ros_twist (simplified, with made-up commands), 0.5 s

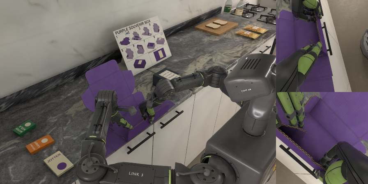R 489 -50 942, -16 -3 -99, 98 14 -16, 0, tips 15 35 123, 22 49 125, 5 48 124, -12 45 121, -28 49 110. L 487 160 976, -13 36 -92, -34 86 38, 29, tips 55 -104 74, 26 -143 98, 4 -153 102, -18 -145 98, -39 -123 85. Base. Camera -127 659 1759, 57 -59 -57, -72 -70 0

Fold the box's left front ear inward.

right_twist: {linear: {x: 0.000, y: 0.000, z: 0.000}, angular: {x: 0.00, y: 0.00, z: 0.00}}
right_gripper: {position: 0.000}
right_thumb: {thumb_x: 0.000, thumb_y: 0.000, thumb_z: 0.000}
right_index: {index_x: 0.000, index_y: 0.000, index_z: 0.000}
right_middle: {middle_x: 0.000, middle_y: 0.000, middle_z: 0.000}
right_ring: {ring_x: 0.000, ring_y: 0.000, ring_z: 0.000}
right_little: {little_x: 0.000, little_y: 0.000, little_z: 0.000}
left_twist: {linear: {x: -0.024, y: -0.034, z: 0.012}, angular: {x: 0.01, y: 0.00, z: -0.01}}
left_gripper: {position: 0.030}
left_thumb: {thumb_x: 0.000, thumb_y: 0.000, thumb_z: 0.000}
left_index: {index_x: -0.001, index_y: -0.001, index_z: -0.002}
left_middle: {middle_x: 0.000, middle_y: 0.000, middle_z: 0.000}
left_ring: {ring_x: 0.000, ring_y: 0.000, ring_z: 0.000}
left_little: {little_x: 0.000, little_y: 0.000, little_z: 0.000}
cmd_vel: {linear: {x: 0.000, y: 0.000}, angular: {z: 0.000}}
